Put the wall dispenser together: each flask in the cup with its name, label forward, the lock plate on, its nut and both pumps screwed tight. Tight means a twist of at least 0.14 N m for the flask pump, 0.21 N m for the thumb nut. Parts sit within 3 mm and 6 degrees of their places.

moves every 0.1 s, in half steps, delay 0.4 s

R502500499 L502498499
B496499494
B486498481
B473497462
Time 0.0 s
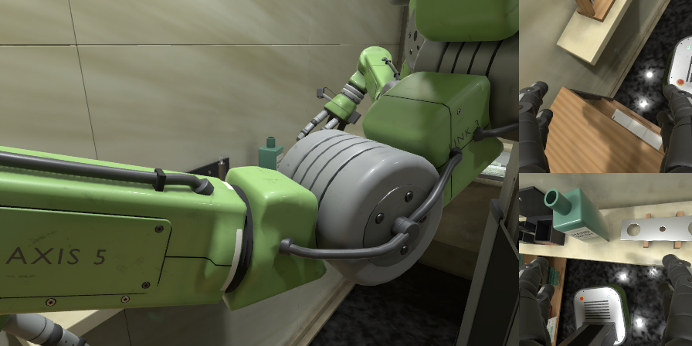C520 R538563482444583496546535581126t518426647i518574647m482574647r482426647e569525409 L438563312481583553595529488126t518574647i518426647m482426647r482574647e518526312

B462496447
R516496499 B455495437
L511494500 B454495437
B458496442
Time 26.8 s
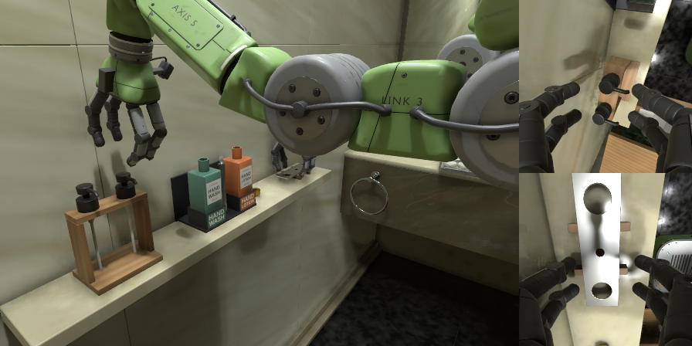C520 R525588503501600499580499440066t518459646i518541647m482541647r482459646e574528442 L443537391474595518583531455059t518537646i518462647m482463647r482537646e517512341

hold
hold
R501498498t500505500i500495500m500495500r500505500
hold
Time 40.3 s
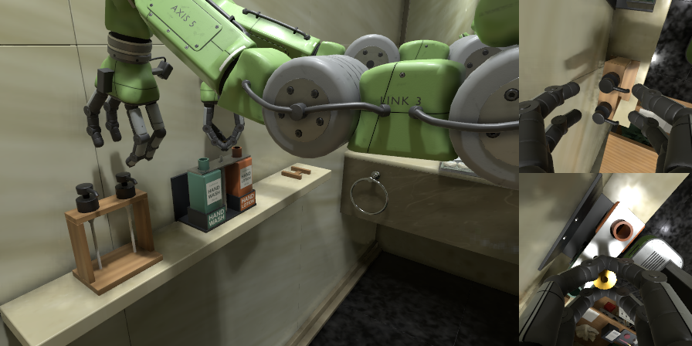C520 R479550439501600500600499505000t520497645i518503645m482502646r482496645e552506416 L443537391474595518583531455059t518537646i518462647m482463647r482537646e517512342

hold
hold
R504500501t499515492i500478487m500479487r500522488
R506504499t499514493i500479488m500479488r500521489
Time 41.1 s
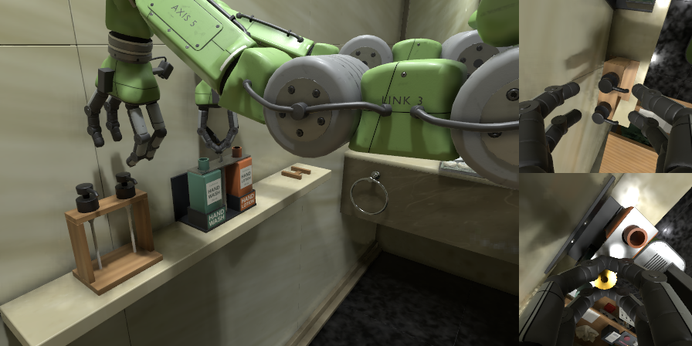C520 R477552440500600500600500506000t520497645i518504646m482502646r482496646e549506417 L443537391474595518583531455059t518537646i518462647m482463647r482537646e517512341

R502508501r500518491
R504512501t499512494i500481490m500482490r500519490
R503498499t499514492i500479488m500481488r500521488
Rt499514493m500481489
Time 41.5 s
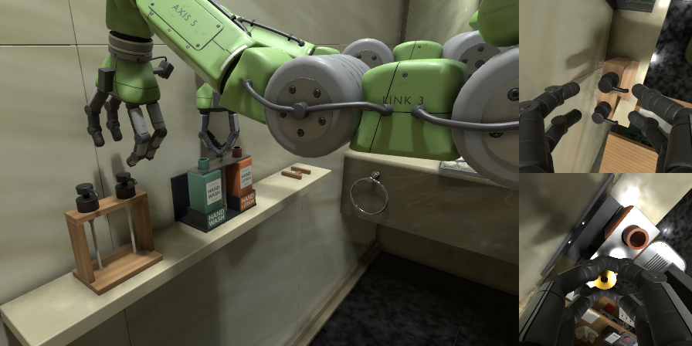C520 R477553440500600500600500506000t520497646i518504646m482501646r482496646e550508417 L443537391474595518583531455059t518537646i518462647m482463647r482537646e517512341

Rt498513493i500480489m500482489r500520489
Ri500479488m500481489r500521488
Ri500480489m500482490r500520489
R506500499t499512494i500482490m500484491r500518490
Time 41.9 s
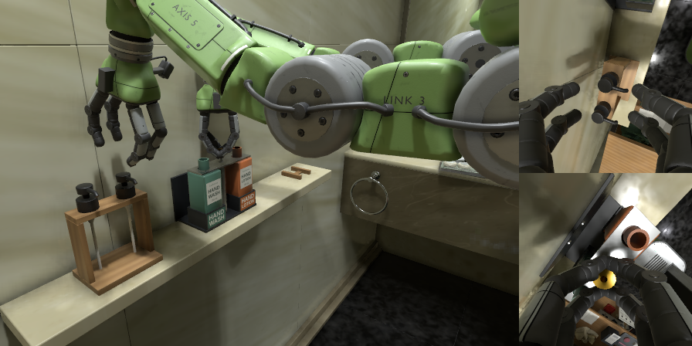C520 R477554440500600500600500506000t520497646i518504646m482501645r482495646e549507417 L443537391474595518583531455059t518537646i518462647m482463647r482537646e517512342

R507502500
R510506499m500483491r500519490
R507510500t498514492i500479488m500481489r500521488
R502498501500500500500t498515492i500478487m500479488r500523487
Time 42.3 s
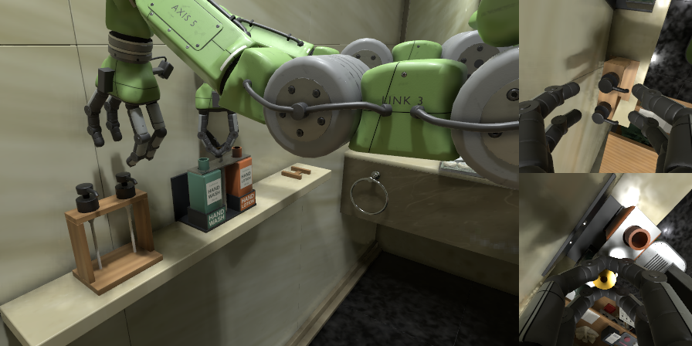C520 R477554440500600500600500506000t520497646i518504646m482501645r482495646e549507417 L443537391474595518583531455059t518537646i518462647m482463647r482537646e517512341

hold
hold
Rm500480488
Ri500479488
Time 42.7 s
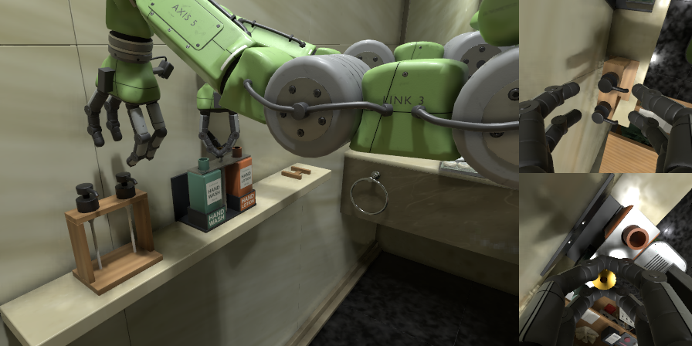C520 R478554440500600501600500506000t520497646i518503646m482501645r482495646e550508417 L443537391474595518583531455059t518537646i518462647m482463647r482537646e517512341

R504498498
R504500498
R506504499
R506508499t499513493i500481490m500482490r500520489
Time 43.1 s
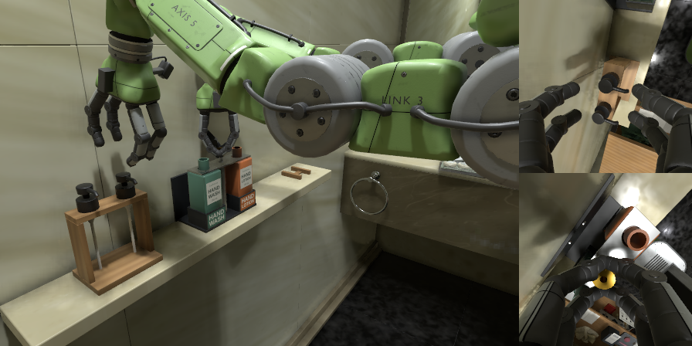C520 R477554440500600500600500506000t520497646i518503646m482501645r482495646e550508417 L443537391474595518583531455059t518537646i518462647m482463647r482537646e517512342

R504510498
R503508499i500480489
R503508499r500521489
R504506498t498514492i500479488m500481488r500522487
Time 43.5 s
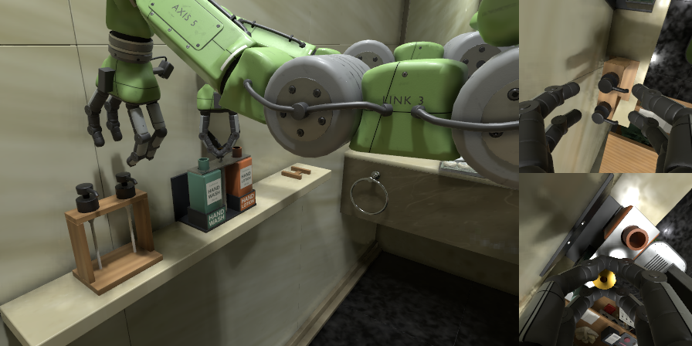C520 R478554440500600500600500506000t520497646i518504646m482501645r482495646e550508417 L443537391474595518583531455059t518537646i518462647m482463647r482537646e517512341

Rt498514492i500478487m500480488r500523487
R503498499t498516491i500476486m500478486r500525485
Rt498517490i500475484m500477485r500526484
Ri500475485m500477486r500526485
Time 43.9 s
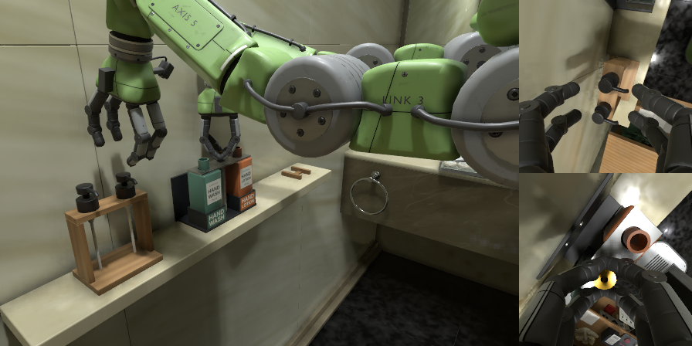C520 R478556440500600500600500506000t520497646i518504646m482501645r482495646e550509417 L444537391474595518583531455059t518537646i518462647m482463647r482537646e517512341

Rr500526484
hold
R501498498500518500500t498519489i500472482m500474483r500529482
R501500498500560500500
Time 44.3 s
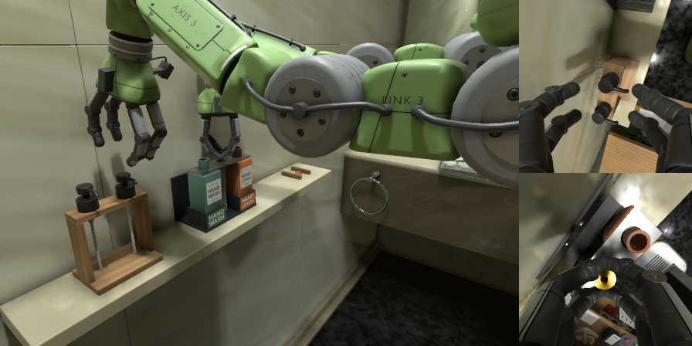C520 R478556440500600500600500506000t520497646i518504646m482501645r482495646e550509417 L443537391474595518583531455059t518537646i518462647m482463647r482537646e517512341

R501500498500598500500
R501498498499614502500r500528482
R501498498499616502500
R499498497500616500500
R499498497500616500500
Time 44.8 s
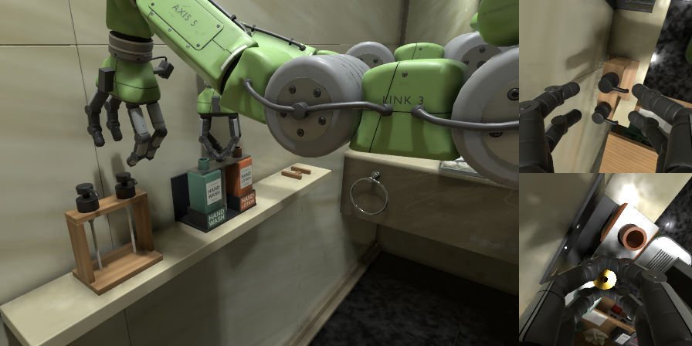C520 R478556440500600500599500489000t520497646i518504646m482501645r482495646e550508417 L443537391474595518583531455059t518537646i518462647m482463647r482537646e517512341

R501498498500618500500
R500498500499618502500
R500500500499616502500t498519489i500473483m500475484r500528483e496486502
R500500500499616502500r500527483e496496502
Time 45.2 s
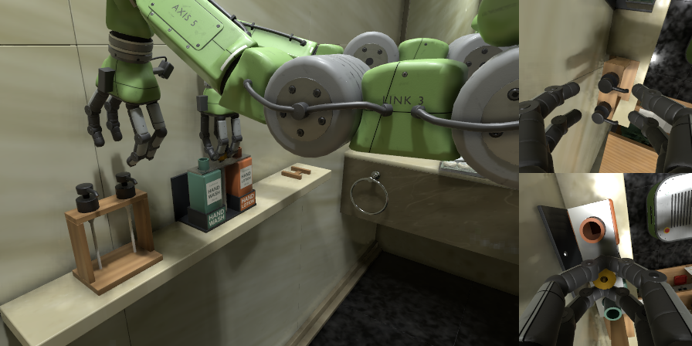C520 R478556440500600500559500420000t520497646i518504646m482501645r482495646e551504417 L443537391474595518583531455059t518537646i518462647m482463647r482537646e517512342

R500498500500616500500r500528483e493498503
R502498501500618500500t498518489e493498503
R502500501500618500500e496500502
R502500501499616502500t498519489e498500503
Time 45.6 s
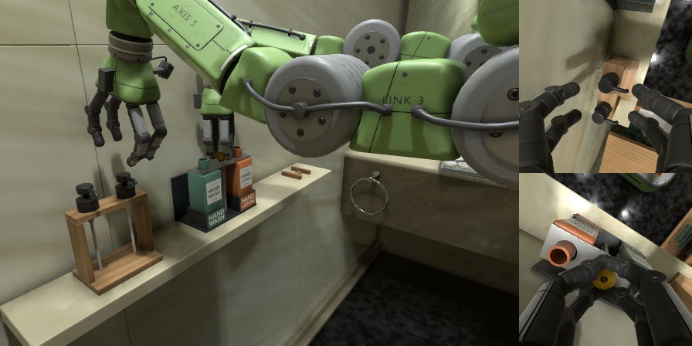C520 R477556440500600500480500402000t520497646i518504646m482501645r482495646e551500417 L443537391474595518583531455059t518537646i518462647m482463647r482537646e517512342

R502500501499616502500t498520488i500472482m500474483r500530481e498502503
R503500502499616502500e498500503
R503498502500618500500r500529481e498500503
R504500501500618500500r500530481
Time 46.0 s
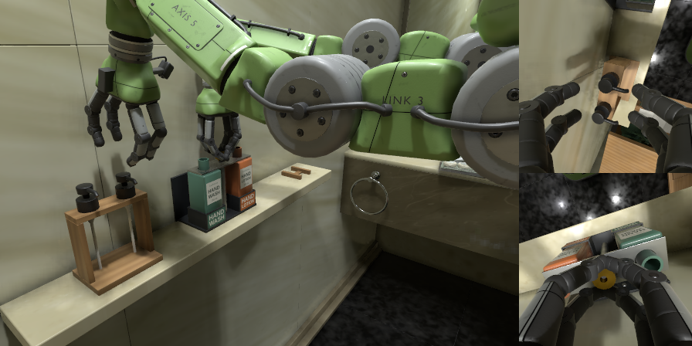C520 R477556440500600501414500449000t520497646i518504646m482501645r482495647e551500417 L443537391474595518583531455059t518537646i518462647m482463647r482537646e517512342

R504500501500616500500i500472482e499502502 Le496498502
R504498501499616502500m500473482e499502502
R504498501499618502500t498521487i500471481r500530480e499504502
R504500498500600500500
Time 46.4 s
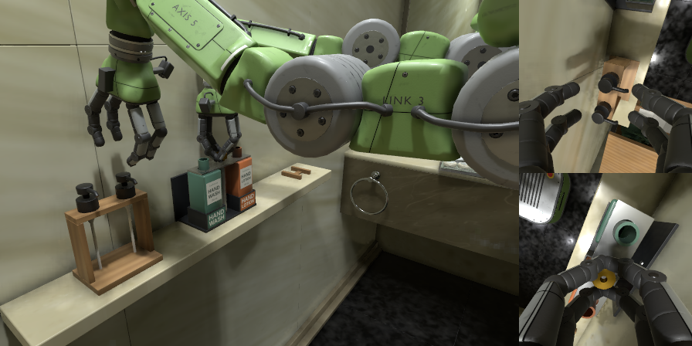C520 R477556441500600500408500539000t520496646i518503646m482501645r482495647e551499417 L443537391474595518583531455059t518537646i518462647m482463647r482537646e517513342

R504498498500556500500i500471481r500531480
Rt499522487i500470480m500471481r500532479
R503498499502502501500t499522486i500469479m500471480r500532478
hold
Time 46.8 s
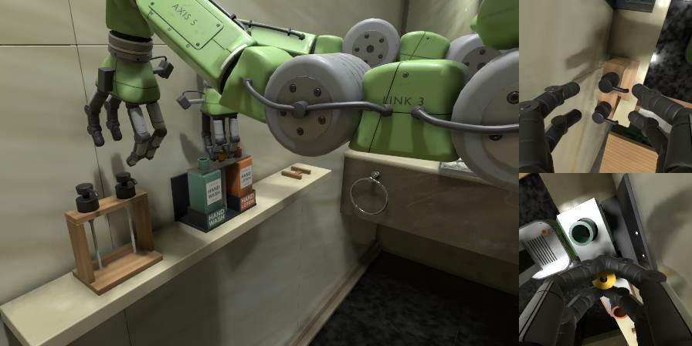C520 R477556441500600500466500594000t520496646i518503646m482501645r482495646e551500417 L443537391474595518583531455059t518537646i518462647m482463647r482537646e517512341

Rt498522487
Rt498523486
Rm500470479r500533477
Rt498521487i500470480m500472481r500532479
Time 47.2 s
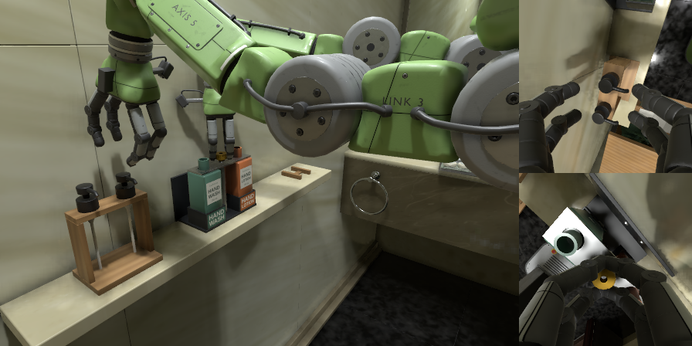C520 R478556441500600501481499598000t520497646i518503646m482501645r482495646e551499417 L443537391474595518583531455059t518537646i518462647m482463647r482537646e517512341

hold
Rt498518489i500474484m500476485r500527483
Rt498515491i500478487m500480488r500523486
Rr500524486
Rt498517491i500477486m500479487
Rt499512494i500482490m500484491r500519489
Rt499501498i500496497m500498498r500505496
R504498498t499491500i500508500m500511501r500493499
R502498497500498500500t499489501i500512501m500513502r500491501
R502498497500464500500t498488502i500513502m500514503r500489502
R504498498500422500500t499494501m500510502r500491502
R504500501500394500500t499499500i500503500m500503500r500497500
R503500499500388500500t500501500i500499500
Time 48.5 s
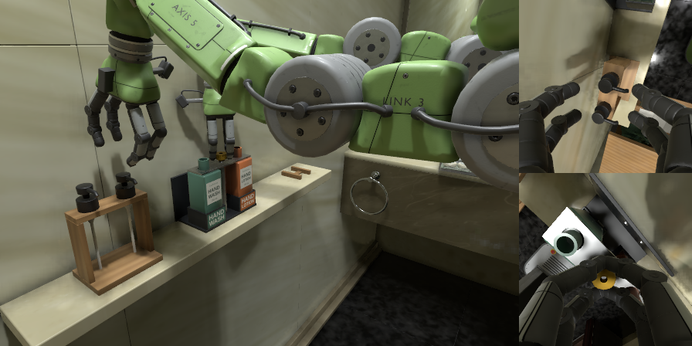C520 R478556441500600501481499598000t520492645i518506645m482505645r482493645e552499417 L443537391474595518583531455059t518537646i518462647m482463647r482537646e517512341

R503500499500386500500r500502500
R503498499501386498500m500499500
R503498499501386498500r500501500
R503498499500388500500
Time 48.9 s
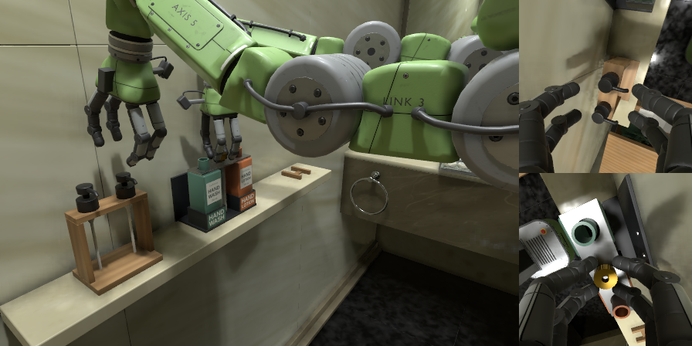C520 R478556440500600501439499579016t518484647i518516647m482516647r482484647e551501417 L443537391474595518583531455059t518537646i518462647m482463647r482537646e517512341

R503498499500388500500
R504498501500388500500
R503498499501386498500
R503500499501386498500
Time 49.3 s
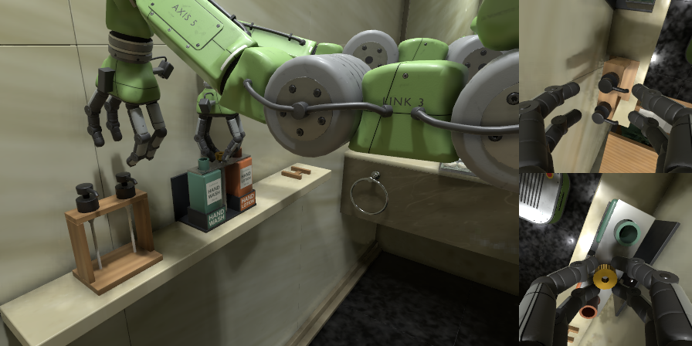C520 R477556440500600501401500510013t518485647i518515647m482515647r482485647e551505417 L443537391474595518583531455059t518537646i518462647m482463647r482537646e517512341

R503498499500386500500
R503500499500388500500
R503498499500388500500
R503498499500386500500
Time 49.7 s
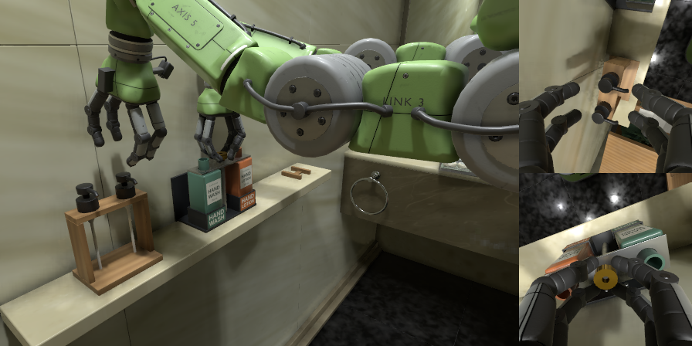C520 R478556441500600500424500435013t518485647i518514647m482515647r482486647e550508417 L443537391474595518583531455059t518537646i518462647m482463647r482537646e517512341

R504498501500386500500
R503500499500386500500
R503498499503388499500
R503498499502388501500
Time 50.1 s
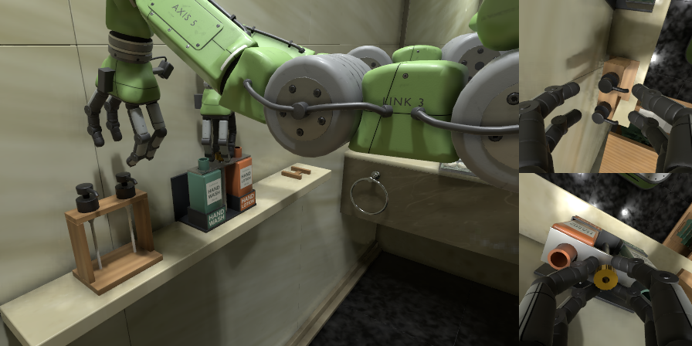C520 R477556440500600500494500400013t518485647i518514647m482515647r482486647e550511417 L443537391474595518583531455059t518537646i518462647m482463647r482537646e517512341

R503498499500386500500
R504498501500388500500
R503498499500422500500
hold
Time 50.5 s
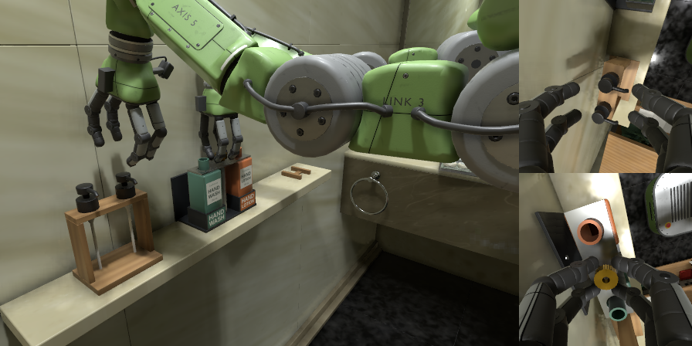C520 R477556441500600501576501435013t518485647i518514647m482515647r482486647e549514418 L443537391474595518583531455059t518537646i518462647m482463647r482537646e517512341

R503498499500494500500
Re494520501
Re494520501
hold
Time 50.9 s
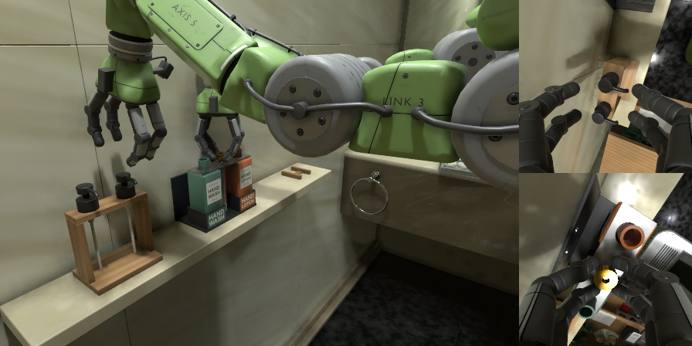C520 R477556441500600500600500493013t518485647i518514647m482515647r482486647e548516418 L443537391474595518583531455059t518537646i518462647m482463647r482537646e517512341

hold
R504496498t500502500i500498500m500498500r500502500
Rt500505500i500495500m500495500r500505500
R504496498500502500500t500505500i500495500m500495500r500505500
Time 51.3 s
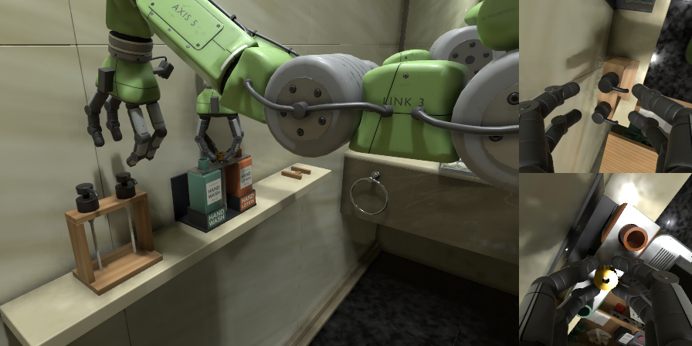C520 R477556441500600500600500494013t518485647i518514647m482515647r482486647e548517418 L443537391474595518583531455059t518537646i518462647m482463647r482537646e517512341

Rt500505500i500495500m500495500r500505500
R503498499500502500500t500505500i500499500m500495500r500505500
R503498499500508500500t500501500m500495500r500506500
R503498499500546500500t500505498i500491497m500493497r500507497
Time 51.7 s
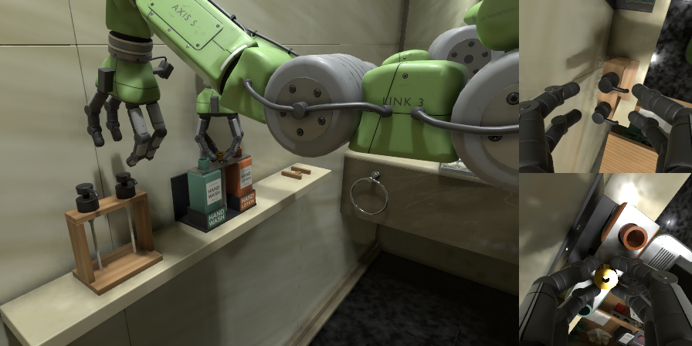C520 R477556440500600500600500494010t518487647i518513647m482513647r482487647e548517418 L443537391474595518583531455059t518537646i518462647m482463647r482537646e517512341

R504500501500586500500t500514492i500477488m500480489r500519489
R504500501500608500500t500519489i500472484m500474484r500524485e503492499
R503498499500612500500t500520489i500472483m500473483r500526484
R503496499500614500500t500521488i500472483m500471481r500528482
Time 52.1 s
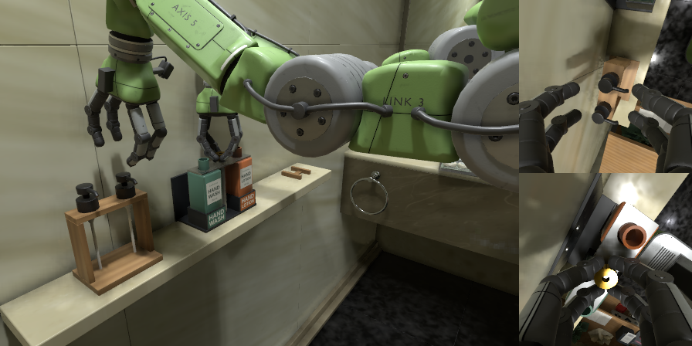C520 R477556440500600500600500491004t518491647i518511647m482509647r482492647e548517418 L443537391474595518583531455059t518537646i518462647m482463647r482537646e517512341

R503496499500614500500t500523486i500470480m500468478r500530479
R503496499500614500500i500469480r500531479e503488499
R503496499502614501500t499523486
R503496499502612501500
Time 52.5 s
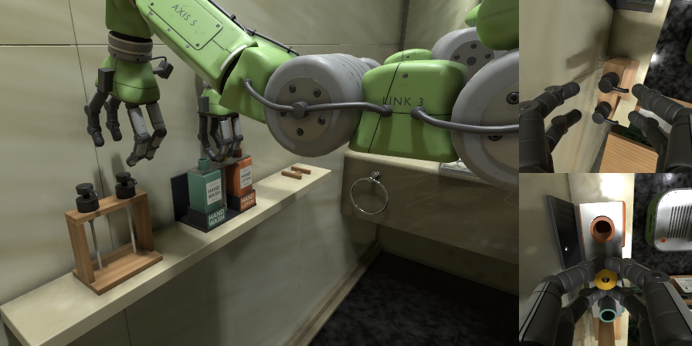C520 R477556440500600500564500423000t519494645i518505645m482506646r482496645e549514418 L443537391474595518583531455059t518537646i518462647m482463647r482537646e517512341

R503496499499612502500i500470479m500467478
R503496499499614502500
R503496499500614500500e501484498
R503496499500612500500
